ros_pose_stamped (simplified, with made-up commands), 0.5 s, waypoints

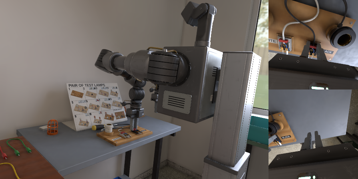R 414 -247 116, 0 0 -100, -1 -100 0, 12. L 411 -15 39, 0 0 -100, -1 -100 0, 23. Base. Camera -284 787 403, 66 -74 -12, -73 -67 9
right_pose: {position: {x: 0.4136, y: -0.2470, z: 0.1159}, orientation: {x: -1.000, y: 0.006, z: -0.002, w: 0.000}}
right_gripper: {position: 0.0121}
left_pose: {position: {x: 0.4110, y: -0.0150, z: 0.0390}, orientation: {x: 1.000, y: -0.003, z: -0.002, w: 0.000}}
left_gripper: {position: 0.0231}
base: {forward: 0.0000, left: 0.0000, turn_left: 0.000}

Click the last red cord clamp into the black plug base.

right_pose: {position: {x: 0.4134, y: -0.2469, z: 0.1164}, orientation: {x: -1.000, y: 0.006, z: -0.002, w: 0.000}}
left_pose: {position: {x: 0.4111, y: -0.0151, z: 0.0389}, orientation: {x: 1.000, y: -0.003, z: -0.002, w: 0.001}}
left_gripper: {position: 0.0331}
base: {forward: 0.0002, left: 0.0000, turn_left: 0.000}
